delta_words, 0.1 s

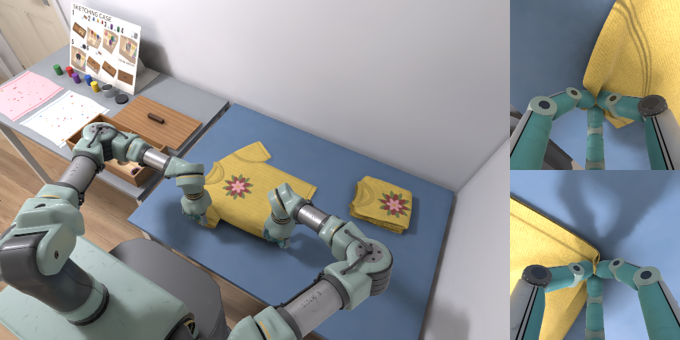R 89 988 473, 0 100 0, -50 0 -87, 2, tips 0 -10 143, 7 5 143, -7 4 143. L -169 979 546, 0 100 0, 50 0 86, 3, tips 0 10 143, 7 -4 143, -9 -5 143. Base. Camera 1016, 1 79 61, 100 -1 0

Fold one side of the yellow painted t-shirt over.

R left 3 up 12 near 6 tipnear 1 open 11t500517489i477486481m523487481 L left 1 up 20 near 2 tipaway 0 open 10t500483489i477513482m524513482 B500500500
